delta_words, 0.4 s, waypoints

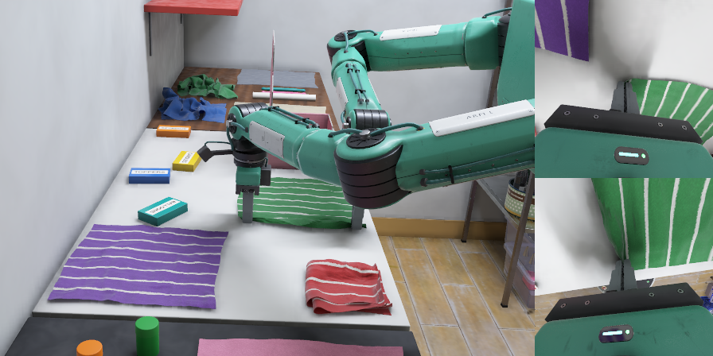R 211 557 1141, -1 100 0, 2 0 100, 2. L -17 557 1151, 0 100 0, 2 0 100, 2. Base. Camera 570, 2 38 93, 100 -4 0

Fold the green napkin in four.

R up 3 near 1 tipaway 0 close 2 L up 2 near 2 tipaway 0 close 2 B500500500
